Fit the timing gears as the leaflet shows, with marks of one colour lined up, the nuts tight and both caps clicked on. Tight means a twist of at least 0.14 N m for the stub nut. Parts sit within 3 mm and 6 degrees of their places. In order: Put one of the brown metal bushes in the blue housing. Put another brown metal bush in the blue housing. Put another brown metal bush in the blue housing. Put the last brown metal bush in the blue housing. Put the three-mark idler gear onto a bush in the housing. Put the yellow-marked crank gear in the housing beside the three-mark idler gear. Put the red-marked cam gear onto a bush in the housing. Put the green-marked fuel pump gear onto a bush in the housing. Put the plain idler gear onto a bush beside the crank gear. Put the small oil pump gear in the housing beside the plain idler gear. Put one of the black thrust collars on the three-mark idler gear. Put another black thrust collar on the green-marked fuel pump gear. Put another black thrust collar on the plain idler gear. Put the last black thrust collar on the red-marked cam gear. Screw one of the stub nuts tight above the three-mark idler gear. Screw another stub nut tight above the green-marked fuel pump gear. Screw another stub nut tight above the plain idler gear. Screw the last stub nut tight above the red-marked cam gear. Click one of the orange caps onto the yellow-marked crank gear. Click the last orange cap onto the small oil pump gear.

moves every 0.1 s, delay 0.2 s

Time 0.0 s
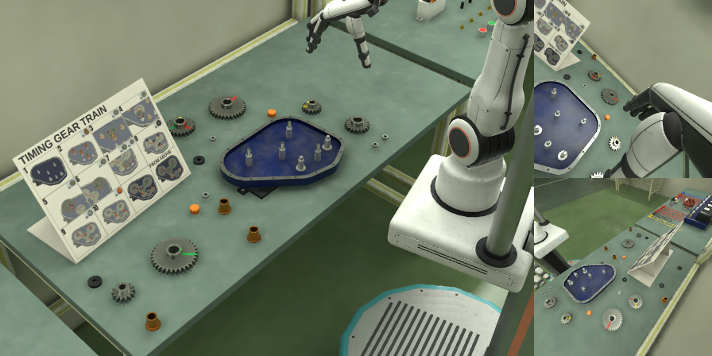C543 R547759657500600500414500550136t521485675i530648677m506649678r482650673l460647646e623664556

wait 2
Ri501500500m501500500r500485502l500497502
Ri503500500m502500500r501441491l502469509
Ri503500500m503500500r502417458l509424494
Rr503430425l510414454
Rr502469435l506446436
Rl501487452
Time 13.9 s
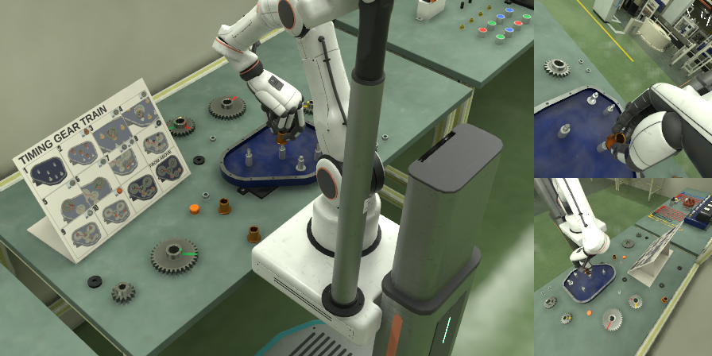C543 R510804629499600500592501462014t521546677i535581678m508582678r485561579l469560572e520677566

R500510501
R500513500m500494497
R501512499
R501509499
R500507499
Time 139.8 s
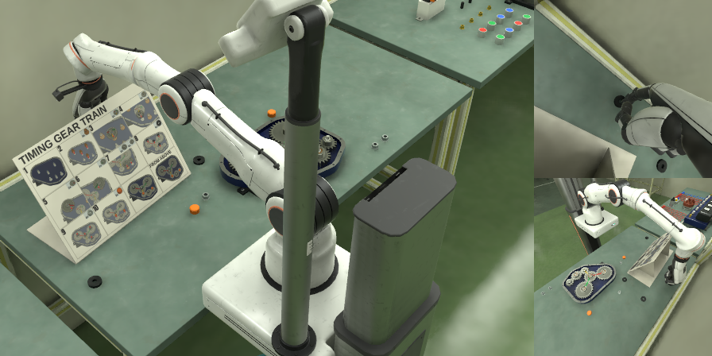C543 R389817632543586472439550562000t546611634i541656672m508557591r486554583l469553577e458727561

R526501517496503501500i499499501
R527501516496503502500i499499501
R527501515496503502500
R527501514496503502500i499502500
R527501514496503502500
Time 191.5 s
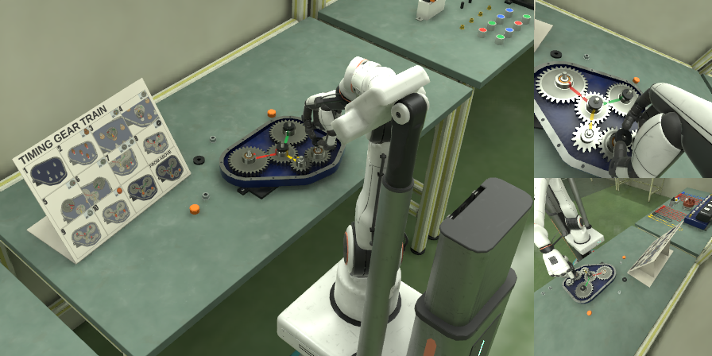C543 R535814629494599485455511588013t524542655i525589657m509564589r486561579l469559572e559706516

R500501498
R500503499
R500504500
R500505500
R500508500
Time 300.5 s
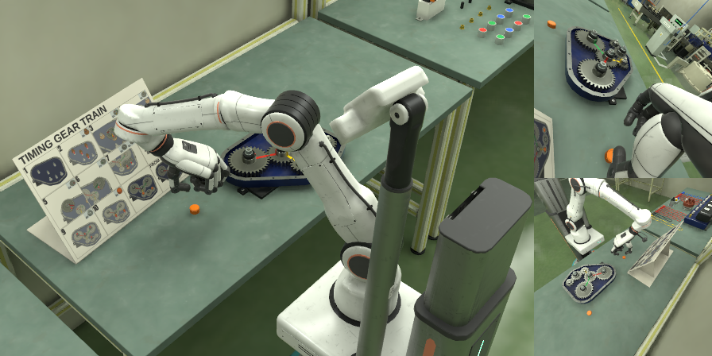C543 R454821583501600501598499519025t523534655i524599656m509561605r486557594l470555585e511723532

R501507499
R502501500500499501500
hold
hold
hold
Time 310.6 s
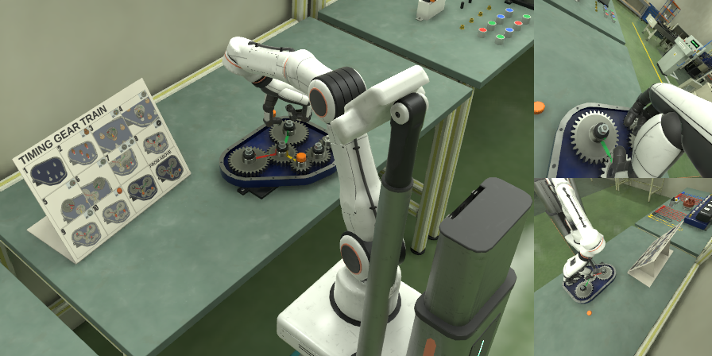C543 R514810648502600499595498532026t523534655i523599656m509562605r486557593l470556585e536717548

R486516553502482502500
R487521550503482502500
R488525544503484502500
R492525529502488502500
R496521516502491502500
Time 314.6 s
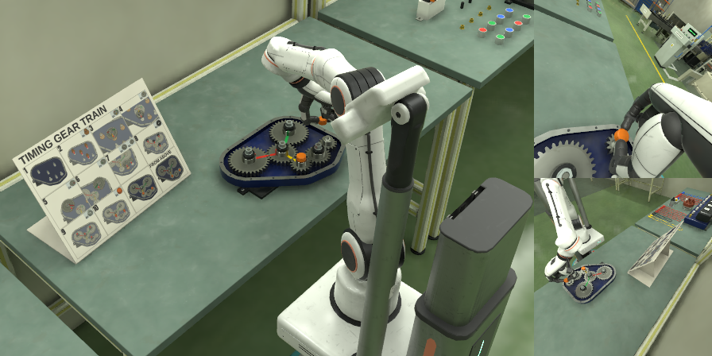C543 R540811644498600503598501520009t524545654i526585656m509564589r485560580l469559573e547711540

R501505498
hold
hold
R501501499499500498500
R501504498499500497500
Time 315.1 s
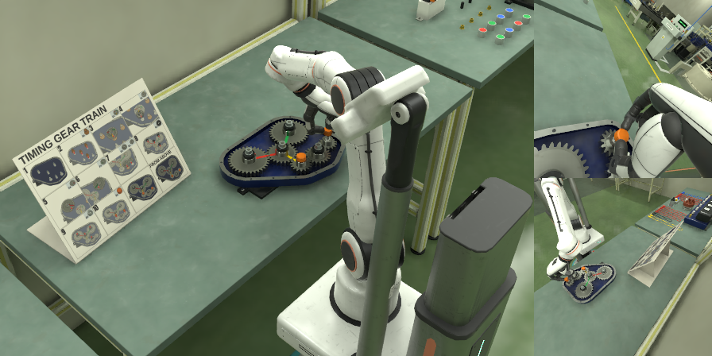C543 R543816640499600501599500513009t524545654i526585656m509564589r485560580l469559573e547712541

R500505498
R500504499
R501503499
R501504499
R500504499
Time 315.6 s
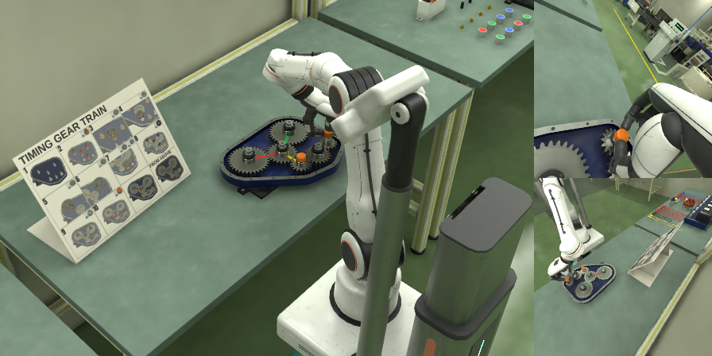C543 R543818640502600500599498513009t524545654i526585656m509564589r485560580l469559573e546713543

R500504500
R500505500
R501506499
R501506499
R501507499
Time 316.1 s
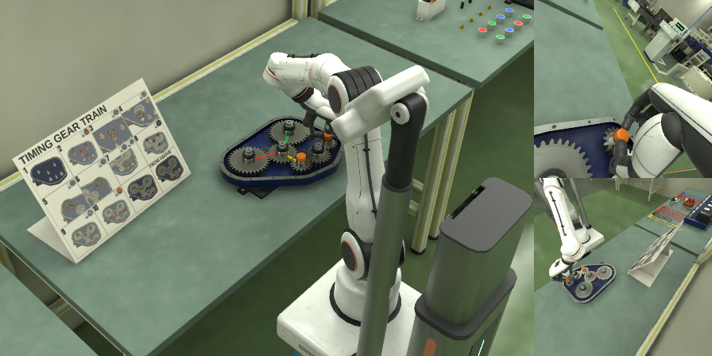C543 R543820640502600500599498513008t524545654i526585656m509564589r485560580l469559573e545713544

R500507499
R500506499
R500503499
R500500499t503514496r500501499
R500498499
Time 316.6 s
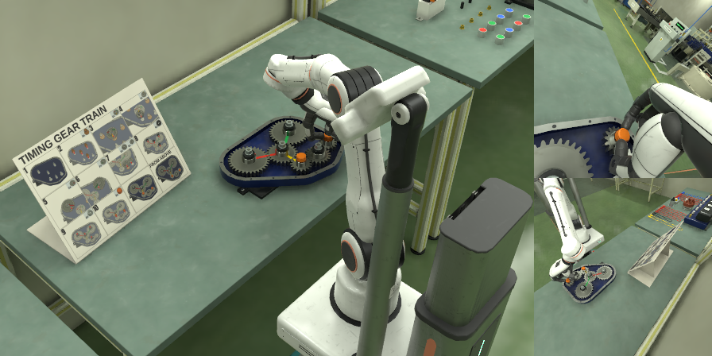C543 R543821640502600501599498513009t524545653i526585656m509564589r485560580l469559573e545713544

R500496499
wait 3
Rt501507497i500492496
R500497500t500500499i500499500
Rt500499500i500501500
Rt500499500i501501500
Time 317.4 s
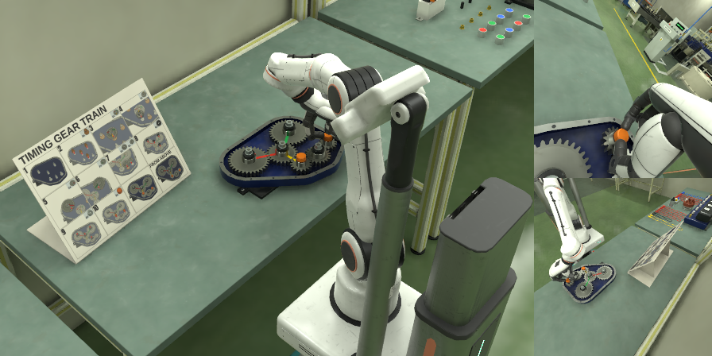C543 R543820640502600500599498513009t525545654i526585657m509564589r486561580l469559573e546713543

Rt500498500i500502499
Rt500497500i500502499
Rt500492500i499510499m500498506r500500504l501498503
R501500499t498488503i498514500m500497510r500499506l501496505
Rt498491502i497511501m500497511r501495507l501498507
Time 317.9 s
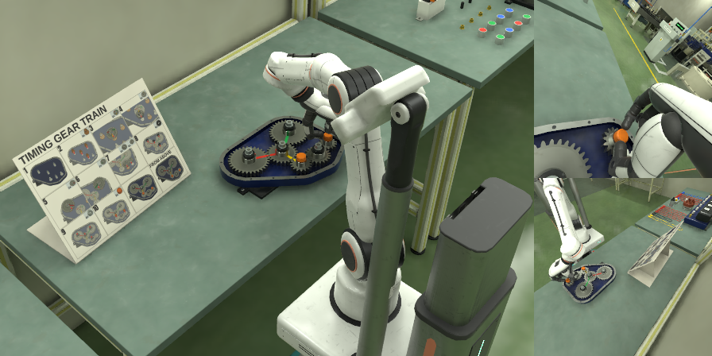C543 R543820640502600500599498513013t525542654i526589657m509564589r486561580l469559573e546713543

Rm500500509r500498507l501499505
Ri499501501m500501506r500501505
Rr499501505l500500502
Rr500500503l500500502
Rl500500503
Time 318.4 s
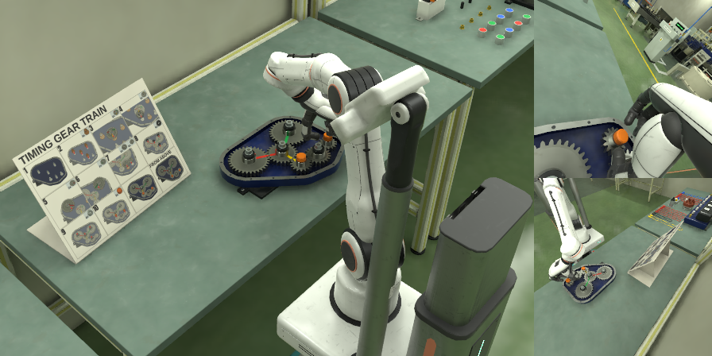C543 R543820640502600500599498513030t523531656i523602658m509562603r486558589l470556580e546713543

R500496499m500500501r500499502
R500491499l501500502
R500477499
R501458498
R501445495
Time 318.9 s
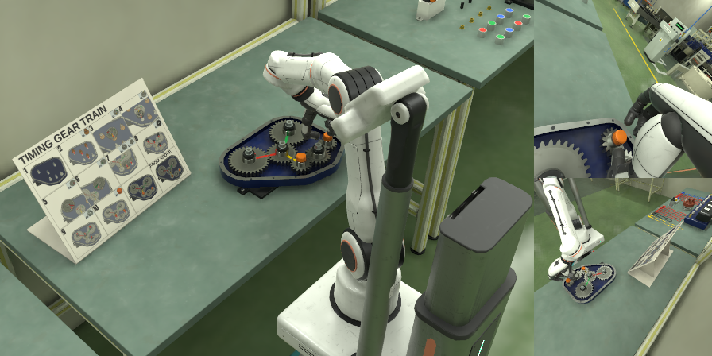C543 R543819640502600500599498513030t523530656i523602658m509562605r486557593l469556584e546713543

R501444491
R502455488
R502471486
R502488487
R501499491
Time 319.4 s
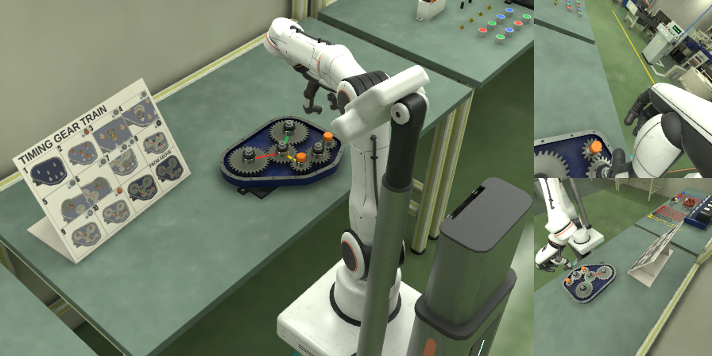C543 R544792637502600501599498513030t523530656i523602658m509562605r486557594l470556584e550709533

R501503495
R500502498
hold
hold
hold
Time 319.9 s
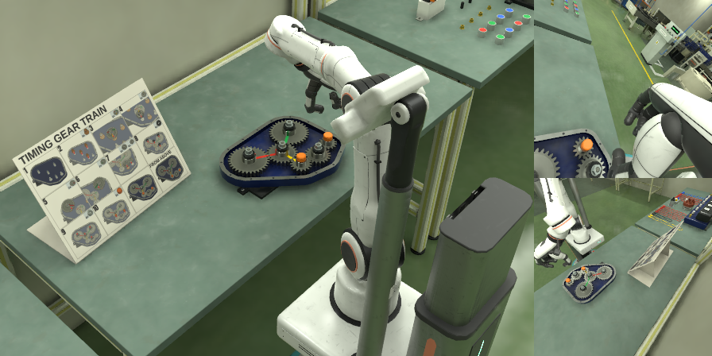C543 R544790633502600500599498513030t523530656i523602658m509562605r486557594l470556584e551708529

hold
hold
hold
hold
hold
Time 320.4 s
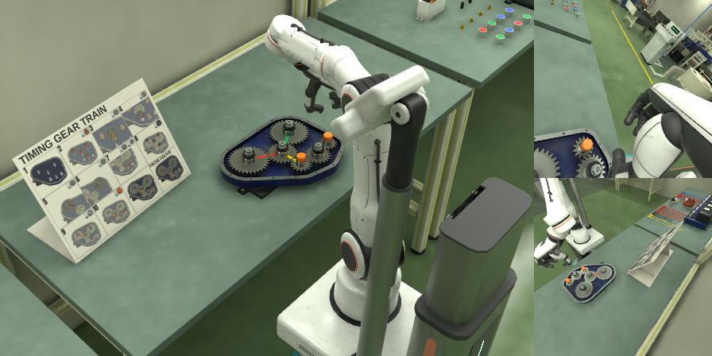C543 R544790633502600500599498513030t523530656i523602658m509562605r486557594l470556584e551708529

hold
hold
hold
hold
hold
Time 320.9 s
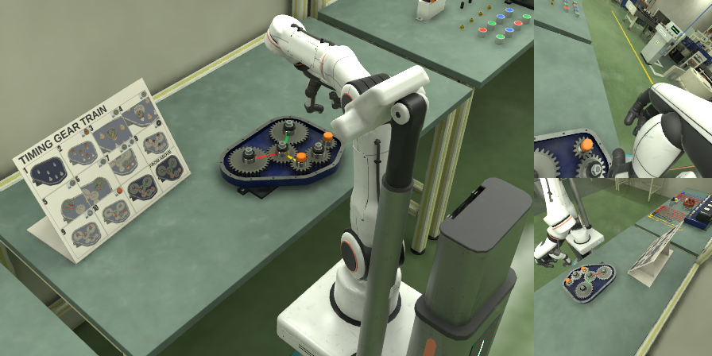C543 R544790633502600500599498513030t523530656i523602658m509562605r486557594l470556584e551708529

done
